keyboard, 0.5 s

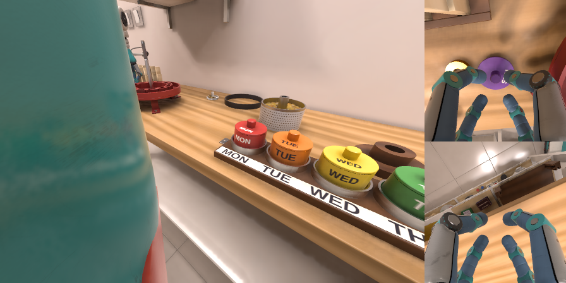R 522 44 -574, -1 100 1, 37 -1 93, 29, tips 0 -22 123, 21 0 123, 0 21 123, -21 0 123. L -344 125 674, 0 100 0, 100 0 -4, 33, tips 0 23 123, 23 0 123, 0 -23 123, -23 0 123. Base. Head 60 31. Camera 176, 0 52 85, 100 0 0

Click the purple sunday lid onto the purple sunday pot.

L> a1 f9 x2 thumb 0 -2 0 index -2 0 0 middle 0 2 0 ring 2 0 0
